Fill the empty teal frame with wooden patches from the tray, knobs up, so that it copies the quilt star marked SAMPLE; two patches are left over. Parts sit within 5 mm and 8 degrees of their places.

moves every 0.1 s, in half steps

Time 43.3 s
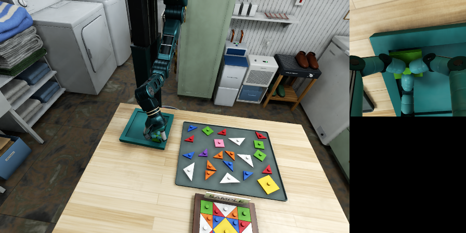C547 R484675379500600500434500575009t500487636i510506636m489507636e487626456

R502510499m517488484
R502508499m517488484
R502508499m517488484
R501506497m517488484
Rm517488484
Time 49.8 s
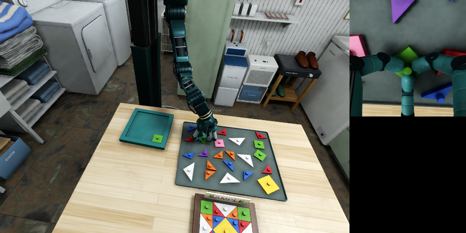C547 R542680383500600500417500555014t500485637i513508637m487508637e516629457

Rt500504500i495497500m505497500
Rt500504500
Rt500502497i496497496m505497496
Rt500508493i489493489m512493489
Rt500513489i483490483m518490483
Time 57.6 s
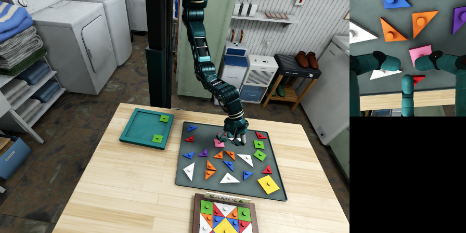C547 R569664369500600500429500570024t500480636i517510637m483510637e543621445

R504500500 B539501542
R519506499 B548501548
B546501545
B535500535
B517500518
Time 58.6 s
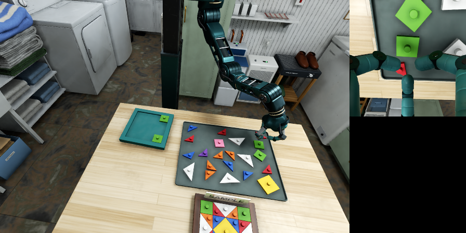C547 R613664375500600500419500558024t500480636i517510637m483510637e576621446

hold
hold
hold
hold
hold
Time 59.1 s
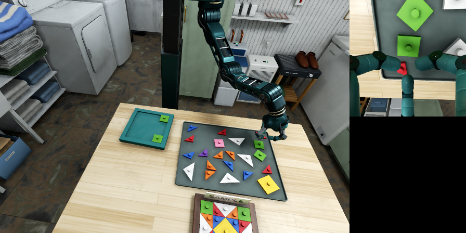C547 R613664375500600500419500558024t500480636i517510637m483510637e576621446

R499520498
R497538497
R497552497
R499552498
R500546500
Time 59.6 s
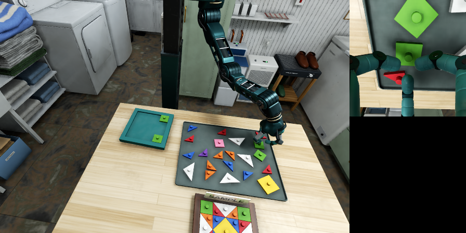C547 R613673375500600500419500558024t500480636i517510637m483510637e576622447

R501532502
R500520500
R500516500
R500512500
R500510500
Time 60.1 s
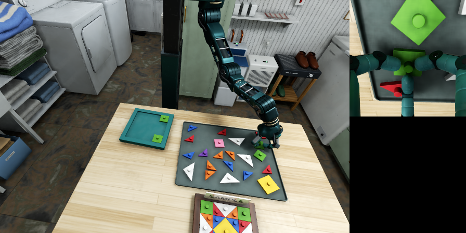C547 R613679375500600500419500558024t500480636i517510637m483510637e576623447

hold
hold
hold
Rt500505501i495497500m505497500
hold
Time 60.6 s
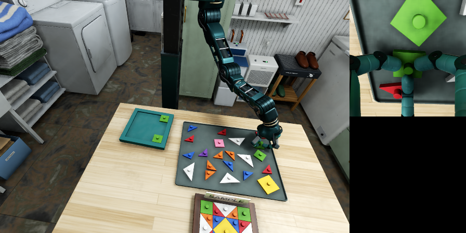C547 R613680375500600500419500558019t500482637i515509637m485509637e576623447

Rt500505500m505497499
Rt500505499i495497499m505497499
Rt500504500i495497500m505497500
Rt500499500i499500500m501500500
Rt500504496i493496494m507496494
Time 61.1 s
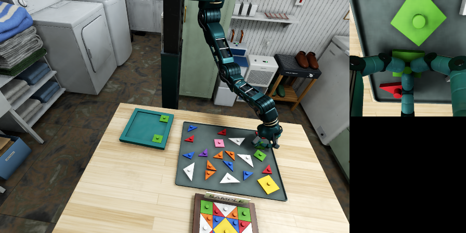C547 R613680375500600500419500558011t500486637i512507638m488507638e576623447

Rt500510492i486492487m514492487
Rt500514489i482489483m518489483
Rt500513491
hold
Rt500512491
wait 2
R500482500
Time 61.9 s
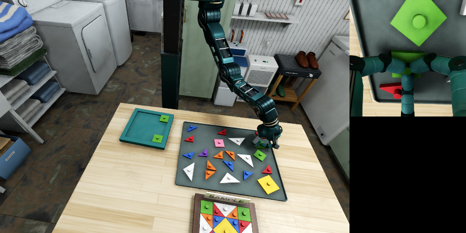C547 R613680375500600500419500558009t500487635i511506636m489506636e576623447

R499458503
R488430513500504500500
R476420526500510500500
R467440532501512502500
R470470533503512501500
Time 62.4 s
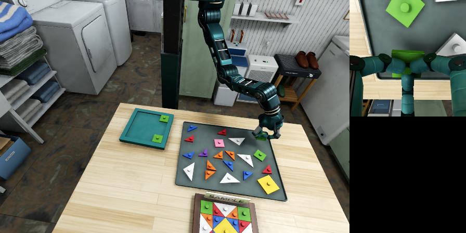C547 R609665379500600499422501562009t500487635i511506636m489506636e574628450

R481494522
hold
hold
hold
B501500501
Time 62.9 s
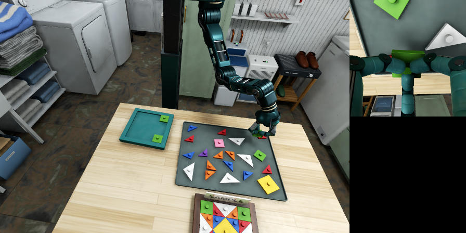C547 R606665382500600501424500565009t500487635i511506636m489506636e573630451

R500498500 B510500509
B524500523
B535501536
R513504501 B536501539
B525501529
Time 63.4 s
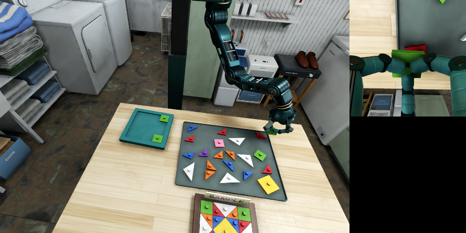C547 R629665386500600501419499559009t500487635i511506636m489506636e589630453

B514501510
R485494499 B514500489
B526500469
R499502496 B541499456
B553498448
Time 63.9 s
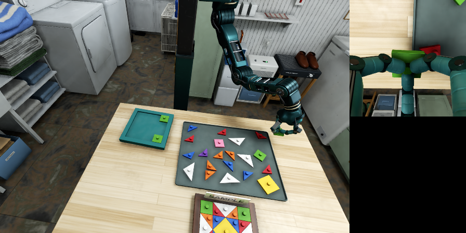C547 R633664382501600500422500562009t500487635i511506636m489506636e599630450

R512506498 B560497441
B561497440
B557497444
B548498453
B536499465
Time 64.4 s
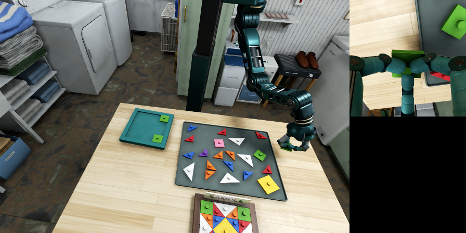C547 R634665362500600501436499577009t500487635i511506636m489506636e613630436

B520500481
B507500491
R495496504 B500500493
B499500485
B500500475
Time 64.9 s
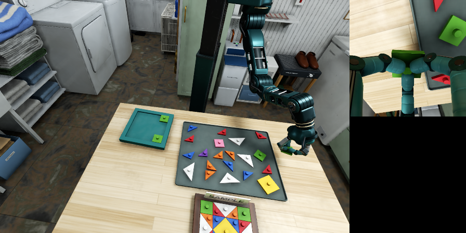C547 R631664358500600501440500580009t500487635i511506636m489506636e614630433

B502500466
B503500459
R498500501 B503500452
R496498501 B502500446
B503500439
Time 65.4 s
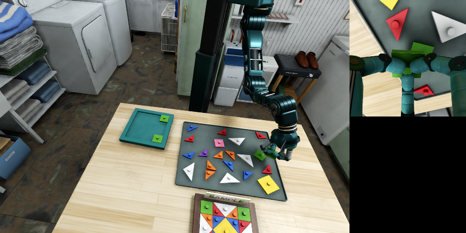C547 R609664352500600501452499588009t500487635i511506636m489506636e603630429

B503500434
R499500498 B504500428
B504500423
B504500419
R498500501 B504500416
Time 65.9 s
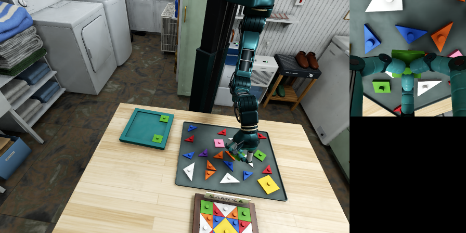C547 R570664351500600501476499597009t500487635i511506636m489506636e584630427

B504500413
B504500412
B504500411
B505500412
B505500412
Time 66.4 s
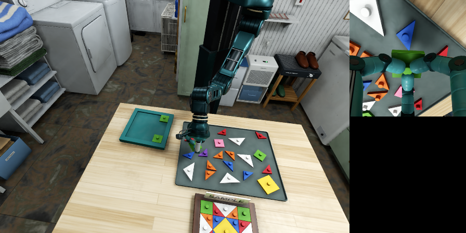C547 R524664363501600500507499600009t500487635i511506636m489506636e561630431

B505500414
B504500416
B504500420
B504500424
B504500428
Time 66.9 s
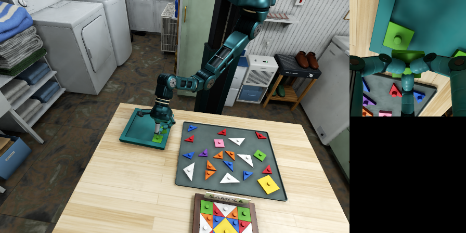C547 R486664387501600500536500593009t500487635i511506636m489506636e541630441

B503500433
R502500499 B503500440
B503500447
B503500454
B502500461
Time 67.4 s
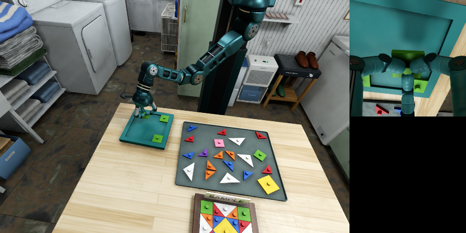C547 R465664409501600500554500584009t500487635i511506636m489506636e530630451

R501498497 B501500470
B501500478
R502498499 B501500486
R504500499
hold
